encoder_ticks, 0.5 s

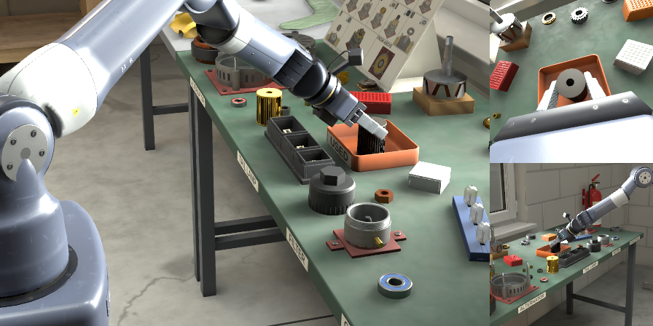R joints -39 74 47 -64 30 -95, 710 398 61, 77 5 -64, 6 -100 -1, 51. Torso joints 462. Camera 121 -892 649, 23 87 -43, 97 -26 0
1605,2894,2581,1323,2386,971,51,462

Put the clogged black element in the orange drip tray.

1605,2896,2576,1339,2388,955,86,462
